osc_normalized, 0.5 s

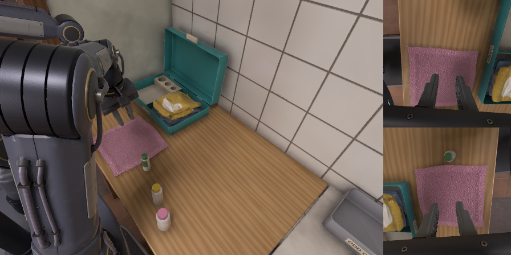R 352 70 201, 14 3 -99, -99 9 -14, 26. L 369 253 200, 13 -4 -99, 99 -9 14, 26. Base. Camera 125 -417 670, 52 48 -71, 70 -72 3

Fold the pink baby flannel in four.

[-0.002, 0.002, -0.325, 0.000, 0.000, 0.000, 0.52, 0.002, 0.000, -0.324, 0.000, 0.000, 0.000, 0.53, 0.000, 0.000, 0.000]
